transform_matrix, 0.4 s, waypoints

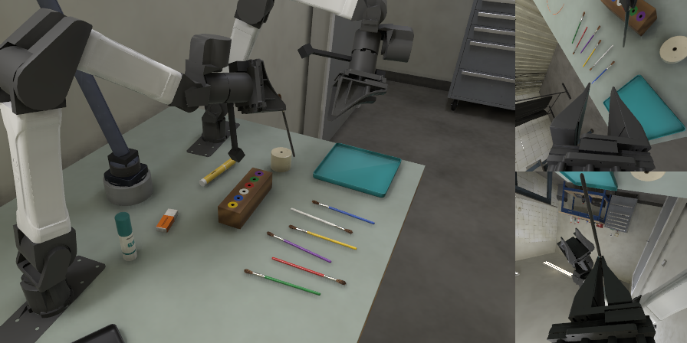R 285 174 183, 50 84 -21, -82 38 -43, 4. L 389 214 171, 6 -68 -73, -36 67 -65, 36. Camera 541 -618 567, -30 78 -55, 93 37 1
right matrix: 0.280 -0.817 0.504 0.285 -0.393 0.382 0.837 0.174 -0.876 -0.432 -0.214 0.183; gripper: 0.004
left matrix: -0.932 -0.357 0.058 0.389 -0.298 0.669 -0.681 0.214 0.204 -0.652 -0.730 0.171; gripper: 0.036

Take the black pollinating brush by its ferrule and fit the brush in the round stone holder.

right matrix: -0.011 -0.835 0.550 0.276 -0.208 0.540 0.815 0.215 -0.978 -0.106 -0.179 0.195; gripper: 0.000
left matrix: -0.932 -0.356 0.058 0.389 -0.297 0.667 -0.683 0.214 0.205 -0.655 -0.728 0.172
